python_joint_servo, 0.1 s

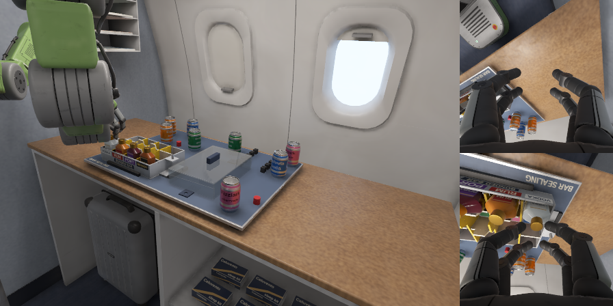R joints -58 -5 54 67 122 124 86, 392 186 128, 35 8 -93, -24 97 -1, 29, tips 18 -24 146, 18 21 147, -18 13 146, -18 -14 146. L joints 48 -31 88 61 127 153 -47, 363 445 171, 15 -9 -98, 50 86 0, 51, tips 18 33 147, 18 -33 147, -18 -32 147, -18 33 147. Torso joints 752. Base. Camera -151 -629 435, 79 48 -38, 54 -84 5
right.servo_j([-1.018, -0.093, 0.937, 1.167, 2.122, 2.169, 1.506])
right.gripper.move(0.029)
right.move_thumb(0.018, -0.024, 0.146)
right.move_index(0.018, 0.021, 0.147)
right.move_middle(-0.018, 0.013, 0.146)
right.move_ring(-0.018, -0.014, 0.146)
left.servo_j([0.832, -0.543, 1.533, 1.057, 2.210, 2.667, -0.828])
left.gripper.move(0.051)
left.move_thumb(0.018, 0.033, 0.147)
left.move_index(0.018, -0.033, 0.147)
left.move_middle(-0.018, -0.032, 0.147)
left.move_ring(-0.018, 0.033, 0.147)
torso.move(0.752)
base.move(0.000, 0.000, 0.000)

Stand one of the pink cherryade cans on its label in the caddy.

right.servo_j([-0.975, -0.124, 1.000, 1.182, 2.087, 2.231, 1.427])
right.gripper.move(0.058)
right.move_thumb(0.018, -0.038, 0.146)
right.move_index(0.018, 0.037, 0.147)
right.move_middle(-0.018, 0.035, 0.146)
right.move_ring(-0.018, -0.035, 0.146)
left.servo_j([0.832, -0.543, 1.534, 1.058, 2.210, 2.668, -0.827])
left.move_middle(-0.018, -0.033, 0.147)
